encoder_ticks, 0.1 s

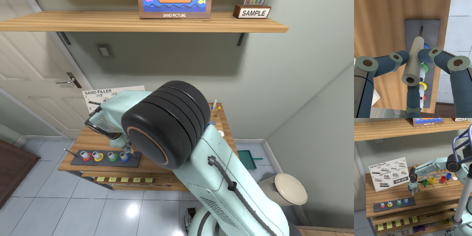R joints -57 39 87 -13 49 -81, 337 472 192, 13 -2 -99, -82 55 -12, 16, tips 0 -14 146, 15 8 146, -14 9 146. Torso joints 320. Base. Head 0 50. Camera 45 210 768, 64 0 -77, 0 -100 0
1397,2491,3040,1897,2611,1129,16,0,-14,146,15,8,146,-14,9,146,320,0,0,2048,2048,2616

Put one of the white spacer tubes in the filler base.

1395,2493,3049,1893,2599,1134,1,0,-12,145,11,6,145,-11,7,144,320,0,0,2048,2046,2615
